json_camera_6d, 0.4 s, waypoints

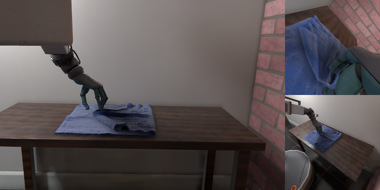R -191 45 934, 3 99 12, 100 -2 -4, 42, tips 15 19 122, 22 76 123, 4 76 123, -13 77 120, -28 78 107. Camera 310, 3 -97 -23
{"arm": {"position": [-0.191, 0.045, 0.934], "rotation": [0.036, -0.121, 0.992, 0.999, -0.025, -0.039], "gripper": 0.042, "thumb": [0.015, 0.019, 0.122], "index": [0.022, 0.076, 0.123], "middle": [0.004, 0.076, 0.123], "ring": [-0.013, 0.077, 0.120], "little": [-0.028, 0.078, 0.107]}}

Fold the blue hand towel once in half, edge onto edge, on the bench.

{"arm": {"position": [-0.181, 0.046, 0.934], "rotation": [0.037, -0.122, 0.992, 0.999, -0.027, -0.040], "gripper": 0.041, "thumb": [0.015, 0.019, 0.122], "index": [0.021, 0.076, 0.123], "middle": [0.004, 0.075, 0.123], "ring": [-0.013, 0.077, 0.120], "little": [-0.028, 0.078, 0.107]}}
